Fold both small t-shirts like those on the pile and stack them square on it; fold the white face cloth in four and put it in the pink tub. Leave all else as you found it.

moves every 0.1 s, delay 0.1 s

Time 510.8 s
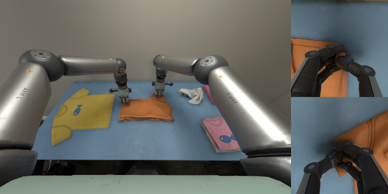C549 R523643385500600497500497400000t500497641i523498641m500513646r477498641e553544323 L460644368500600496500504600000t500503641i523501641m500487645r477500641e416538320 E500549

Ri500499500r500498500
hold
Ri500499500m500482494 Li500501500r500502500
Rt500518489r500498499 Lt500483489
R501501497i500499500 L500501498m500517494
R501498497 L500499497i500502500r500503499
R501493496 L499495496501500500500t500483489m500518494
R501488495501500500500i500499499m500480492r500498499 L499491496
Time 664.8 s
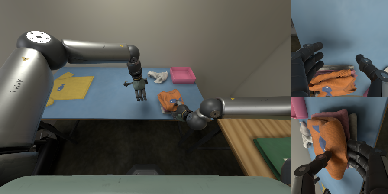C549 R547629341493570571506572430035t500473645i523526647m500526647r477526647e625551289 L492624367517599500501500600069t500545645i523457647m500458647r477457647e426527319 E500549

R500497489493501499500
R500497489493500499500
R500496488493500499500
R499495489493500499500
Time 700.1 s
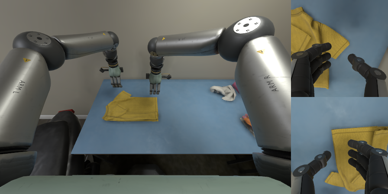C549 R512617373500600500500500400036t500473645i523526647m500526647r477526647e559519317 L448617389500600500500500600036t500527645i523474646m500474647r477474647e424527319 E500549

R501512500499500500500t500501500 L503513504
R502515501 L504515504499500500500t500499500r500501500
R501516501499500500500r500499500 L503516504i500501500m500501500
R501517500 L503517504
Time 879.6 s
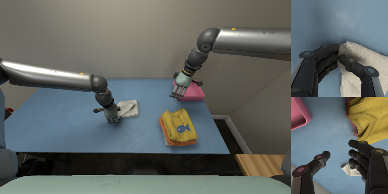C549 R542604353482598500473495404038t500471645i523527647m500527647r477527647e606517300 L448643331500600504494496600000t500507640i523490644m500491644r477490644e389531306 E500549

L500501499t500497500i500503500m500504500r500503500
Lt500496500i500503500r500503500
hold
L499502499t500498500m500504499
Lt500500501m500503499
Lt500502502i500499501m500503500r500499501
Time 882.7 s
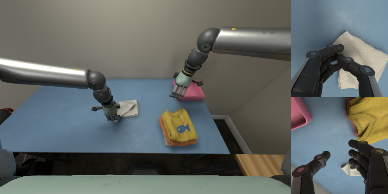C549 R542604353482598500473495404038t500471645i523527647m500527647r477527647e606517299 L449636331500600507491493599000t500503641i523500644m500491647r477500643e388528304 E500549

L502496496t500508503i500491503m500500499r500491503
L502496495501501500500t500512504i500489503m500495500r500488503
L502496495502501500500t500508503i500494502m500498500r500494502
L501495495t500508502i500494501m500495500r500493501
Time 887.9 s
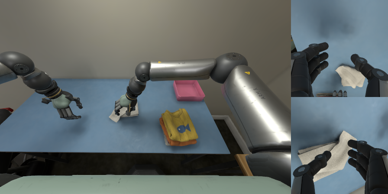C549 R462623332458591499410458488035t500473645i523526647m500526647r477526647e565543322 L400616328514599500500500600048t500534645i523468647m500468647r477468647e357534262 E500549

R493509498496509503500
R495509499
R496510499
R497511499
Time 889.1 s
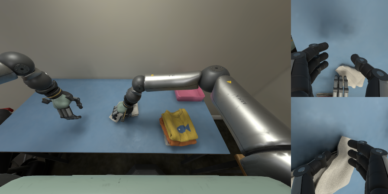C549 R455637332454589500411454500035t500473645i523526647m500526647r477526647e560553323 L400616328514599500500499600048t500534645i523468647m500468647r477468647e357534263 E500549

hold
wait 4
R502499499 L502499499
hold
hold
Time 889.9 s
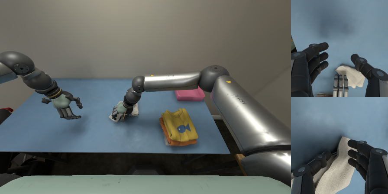C549 R455638332455589500411455500035t500473645i523526647m500526647r477526647e560553323 L400616328514599500500500600048t500534645i523468647m500468647r477468647e357534263 E500549

hold
R500500499500501500500
R499500499
R498501499
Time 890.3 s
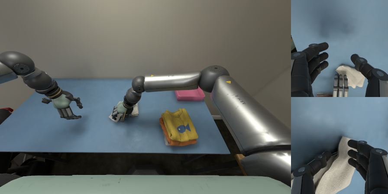C549 R455638332455589500411455501035t500473645i523526647m500526647r477526647e560554323 L400616328514599500500499600048t500534645i523468647m500468647r477468647e357533263 E500549

R497501499
R496502499
R496501499
R495501498
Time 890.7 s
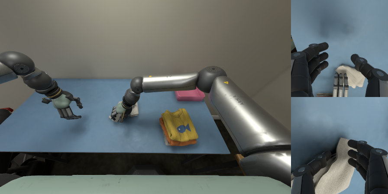C549 R454639332455589500411455501035t500473645i523526647m500526647r477526647e559554323 L400616328514599500500500600048t500534645i523468647m500468647r477468647e357533263 E500549

R495500498
R495499498
R495499499
R496499499
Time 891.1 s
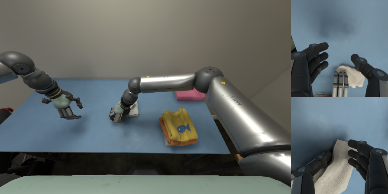C549 R451639331455589500411455501035t500473645i523526647m500526647r477526647e556555323 L400616328514599500500499600048t500534645i523468647m500468647r477468647e357534263 E500549

R496499499
R495499498
R495499498
R495499499
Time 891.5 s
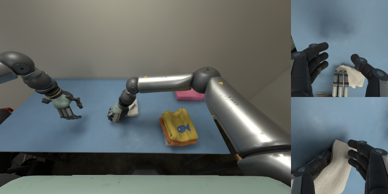C549 R448639331455589500411455501035t500473645i523526647m500526647r477526647e554555323 L400616328514599500500500600048t500534645i523468647m500468647r477468647e357533263 E500549

R495499499
R495499499
R496499499
R496499498
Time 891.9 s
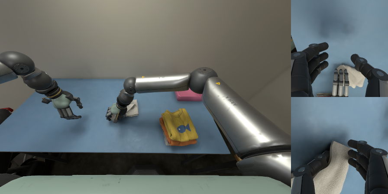C549 R446639331455589500411455501035t500473645i523526647m500526647r477526647e551555322 L400616328514599500500500600048t500534645i523468647m500468647r477468647e357533263 E500549

R496499498
R497499499
hold
R500499499
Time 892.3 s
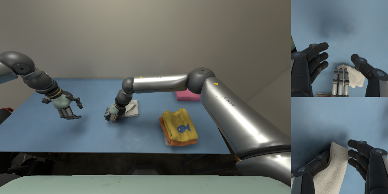C549 R444639331455589500411455501035t500473645i523526647m500526647r477526647e549555322 L400616328514599500500499600048t500534645i523468647m500468647r477468647e357534263 E500549

hold
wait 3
R502499499t500502500i500498500m500498500r500498500
R503499500t500505500i500495500m500495500r500495500
R504499500t500505500i500495500m500495500r500495500
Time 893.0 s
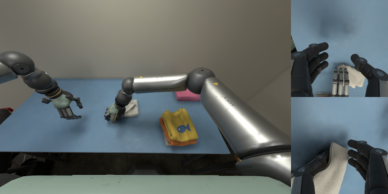C549 R444639331455589500411455501034t500473645i523526647m500525647r477526647e549555322 L400616328514599500500500600048t500534645i523468647m500468647r477468647e357533263 E500549

R504499500501500500500t500505500i500495500m500495500r500495500
R504498500t500505500i500495500m500495500r500495500
R504498500t500505500i500495500m500495500r500495500
R503499500t500505500i500495500m500495500r500495500
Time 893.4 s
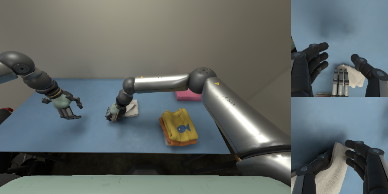C549 R446639331455589501411455501023t500479645i523520647m500520647r477520647e551555322 L400616328514599500500500600048t500534645i523468647m500468647r477468647e357533263 E500549

R503499500t500505500i500495500m500495500r500495500
R504499500t500505500i500495500m500495500r500495500
R504498500t500505500i500495500m500495500r500495500
Rt500505500i500495500m500495500r500494500
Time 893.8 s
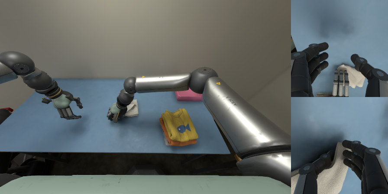C549 R447639332455589501411455501012t500484645i523514647m500514647r477514647e552555322 L400616328514599500500500600048t500534645i523468647m500468647r477468647e357533263 E500549

Rt500505500i500495500m500495500r500494500
Rt500505500i500494500m500495500r500494500
Rt500505500i500494500m500494500r500494500
Rt500506500i500494500m500494500r500494500
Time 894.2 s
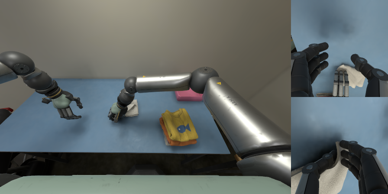C549 R447638332455589501411455501002t500489645i523508647m500509647r477508647e552555323 L400616328514599500500500600048t500534645i523468647m500468647r477468647e357534263 E500549

Rt500507499i500494500m500492499r500494500
Rt500506498i500498499m500495498r500498499
Rt500513494i500495497m500490496r500495497
Rt500518491i500493496m500487494r500493496
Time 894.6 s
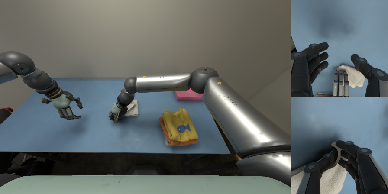C549 R447638332455589501411455501001t500489647i523502647m500509649r477502647e552555323 L400616328514599500500500600048t500534645i523468647m500468647r477468647e357533263 E500549

Rt500520490i500493497m500486494r500493497
hold
hold
hold
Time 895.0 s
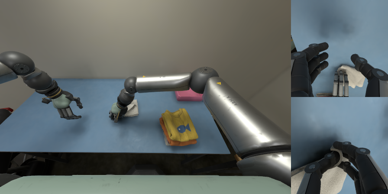C549 R447638332455589501411455501000t500493645i523496643m500510649r477495644e552555323 L400616328514599500500500600048t500534645i523468647m500468647r477468647e357533263 E500549

Rt500516492
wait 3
R502497500
R504494500500499501500
R505492500
R506490501501499501500
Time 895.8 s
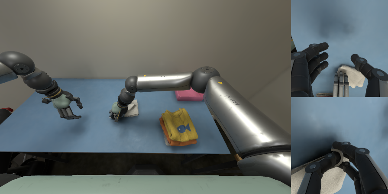C549 R448637332454589501411454500000t500494645i523495643m500511649r477495644e553555323 L400616328514599500500500600048t500534645i523468647m500468647r477468647e357533263 E500549

R507489502
R507490501501498500500
R507492501e504491500
R508493501500499501500
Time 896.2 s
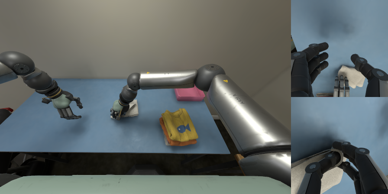C549 R450633333454589501411454498000t500494645i523495643m500511649r477495644e556552323 L400616328514599500500500600048t500534645i523468647m500468647r477468647e357534263 E500549

R509495502500499501500
R510497502500499501500
R511497503500498501500
R512497502
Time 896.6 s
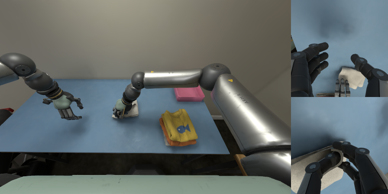C549 R454633334452588500412452496000t500494645i523495643m500511649r477495644e560552323 L400617328514599500500500600048t500534645i523468647m500468647r477468647e357534263 E500549

R513497503499499501500
R514498503500499501500
R514498503500498501500
R514498503
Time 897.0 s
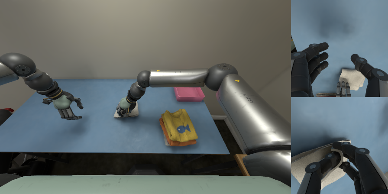C549 R459632336451587499413451495000t500494645i523495643m500511649r477495644e566551322 L400617328514599500500500600048t500534645i523468647m500468647r477468647e357534263 E500549

R513498504500499501500
R512499504500499501500
R512500505500498501500
R512501504
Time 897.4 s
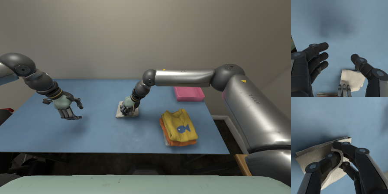C549 R465631338450587497414450493000t500494645i523495643m500511649r477495644e571552322 L400617328514599500500499600048t500534645i523468647m500468647r477468647e357534263 E500549

R512501505500499500500
R512502505500499500500
R512503506500499500500
R511503506499499500500
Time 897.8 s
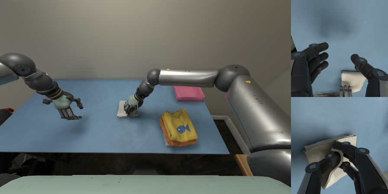C549 R469633340450587496414450491000t500494645i523495643m500511649r477495644e575552321 L400617328514599500500499600048t500534645i523468647m500468647r477468647e357534263 E500549

R510503506
R510503505500499500500
R510503504500498500500
R509503504e502499500
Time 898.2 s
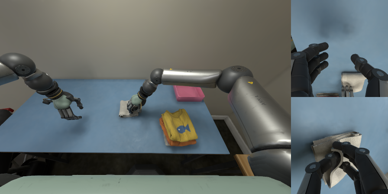C549 R474634343450586495414450490000t500494645i523495643m500511649r477495644e577552320 L400617328514599500500500600048t500534645i523468647m500468647r477468647e357534263 E500549

R507502504500499500500e501498499
R506501502e500499501
hold
hold
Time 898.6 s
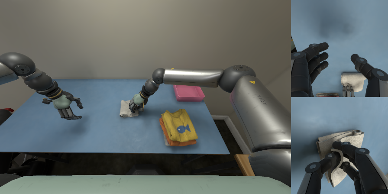C549 R476635345450587494414450489000t500494645i523495643m500511649r477495644e579551320 L400617328514599501500499600048t500534645i523468647m500468647r477468647e357534263 E500549

hold
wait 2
R502500499501499501500
R503500499
R503500498t500515492
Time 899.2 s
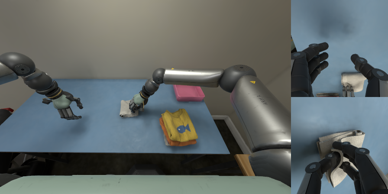C549 R476635345450586494414450488000t500494645i523495643m500511649r477495644e579551320 L400617328514599500500499600048t500534645i523468647m500468647r477468647e357534263 E500549

Rt500510494i500503501m500488495r500503500
R501499499t500500498i500511503m500495497r500511502
Rt500494500i500515503m500500498r500515503
Rt500493500i500513503m500500498r500513503
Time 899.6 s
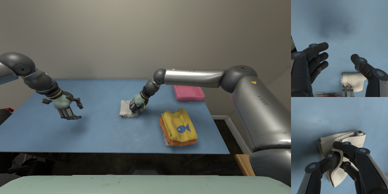C549 R477635345450586494415449488000t500494645i523498644m500512649r477498644e580552320 L400617328514599500500499600048t500534645i523468647m500468647r477468647e357534263 E500549

Rt500493500i500508501m500500498
Rt500495500
Rt500498500
Rt500499500i500502500m500501500r500502500
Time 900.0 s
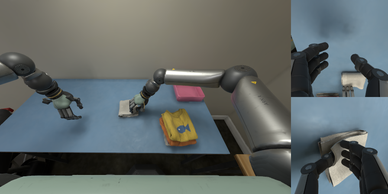C549 R477635345450586494415449488007t500487645i523511646m500511646r477510647e580552320 L400617328514599500500500600048t500534645i523468647m500468647r477468647e357534263 E500549

R501498499t500498500i500504500m500503500r500504500
R501497499i500503500m500502500r500503500
R501497499t500495500i500505500m500505500r500505500
R501497499t500498500i500502500m500502500r500502500
R501497499t500496500i500504500m500505500r500504500
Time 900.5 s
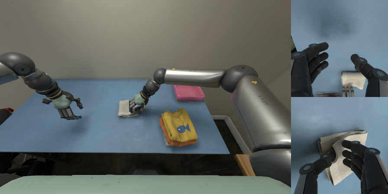C549 R477635345450586494415449488012t500484645i523514646m500514646r477514647e580551320 L400617328514599500500500600048t500534645i523468647m500468647r477468647e357534263 E500549

Rt500498500i500502500m500502500r500502500
R501498499t500495500i500505500m500505500r500505500
Rt500493500i500507500m500507500r500507500
Rt500493500i500507500m500507500r500507500
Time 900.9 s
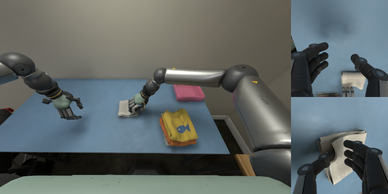C549 R477634345450586494415449488019t500481645i523518646m500518646r477518647e580551320 L400617328514599500500500600048t500534645i523468647m500468647r477468647e357534263 E500549

hold
Rt500497500
hold
Rt500499500i500501500m500501500r500501500
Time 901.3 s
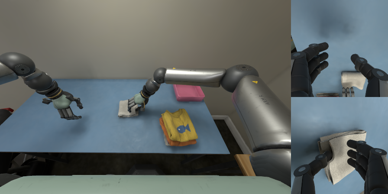C549 R477634345450586494415449488032t500474645i523524647m500525646r477524647e580551320 L400617328514599500500500600048t500534645i523468647m500468647r477468647e357534263 E500549

Rt500498500i500501500m500501500r500502500
Ri500501500
Rt500499500
R502498499500500498500
R504498500500500496500i500501500m500501500
R507497500501500496500
R509497499501500496500
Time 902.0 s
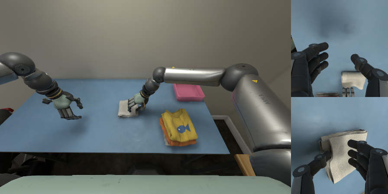C549 R478634345452588494413452488035t500472645i523526647m500526646r477526647e579550320 L400616328514599500500500600048t500534645i523468647m500468647r477468647e357534263 E500549

R512497499500500495500
R512496499500500495500t500499500
R512496500500500495500
R511496500501500496500
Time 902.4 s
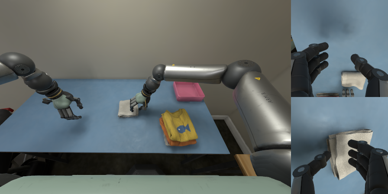C549 R482633345458591495410458488036t500472645i523526647m500526646r477526647e579547320 L400616328514599500500500600048t500534645i523468647m500468647r477468647e357534263 E500549

R508495500501500496500
R506495500500500495500i500501500m500501500r500501500
R503495500500500494500
R501493501501500494500
